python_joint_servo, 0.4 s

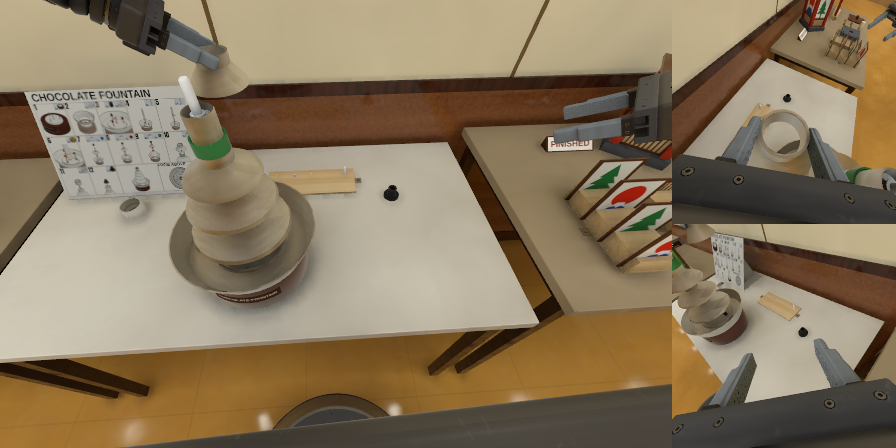R joints 135 87 -111 115 -54 25 -93, 491 -409 390, 55 61 -57, 74 -67 0, 73. L joints 108 34 -87 67 -60 40 -113, 675 160 442, 19 -78 -60, -97 -23 -1, 57. Torso joints 671. Base. Camera 126 -7 641, 62 -6 -78, -9 -100 0
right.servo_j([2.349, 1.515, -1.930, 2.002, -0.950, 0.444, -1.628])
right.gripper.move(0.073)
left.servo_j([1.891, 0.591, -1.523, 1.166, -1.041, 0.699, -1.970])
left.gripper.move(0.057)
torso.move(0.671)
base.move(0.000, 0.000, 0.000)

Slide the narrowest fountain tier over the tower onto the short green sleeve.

right.servo_j([2.350, 1.515, -1.929, 2.003, -0.951, 0.443, -1.627])
left.servo_j([2.037, 0.656, -1.406, 1.365, -1.150, 0.733, -1.811])
left.gripper.move(0.047)
